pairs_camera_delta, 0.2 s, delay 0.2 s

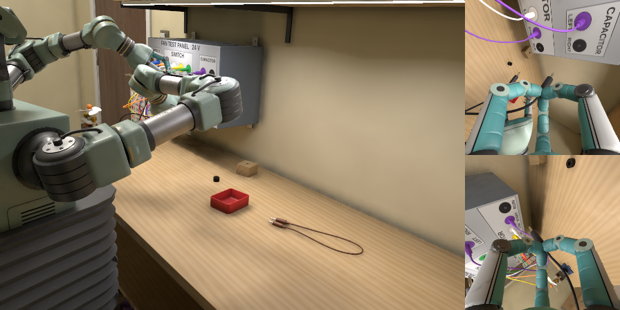R -186 -119 1306, 21 35 91, -86 51 0, 0, tips 0 -6 131, 9 3 133, -9 3 133. L -208 -249 1302, 74 51 45, 35 -85 39, 1, tips 0 6 130, 9 -4 133, -9 -4 133. Base. Camera 533, 5 -95 -31

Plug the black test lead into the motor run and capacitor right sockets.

R: position x=+1 y=-2 z=+9 rotation rx=+0.4 ry=+0.6 rz=+0.0 grip=-1 thumb thumb_x=+0 thumb_y=+6 thumb_z=-5 index index_x=-14 index_y=-7 index_z=-12 middle middle_x=+15 middle_y=-7 middle_z=-12 | L: position x=+7 y=-3 z=+4 rotation rx=+0.2 ry=-0.3 rz=-0.8 grip=-1 thumb thumb_x=+0 thumb_y=-5 thumb_z=-4 index index_x=-14 index_y=+6 index_z=-11 middle middle_x=+14 middle_y=+7 middle_z=-12 | base forward=+0 left=+0 turn_left=+0.0
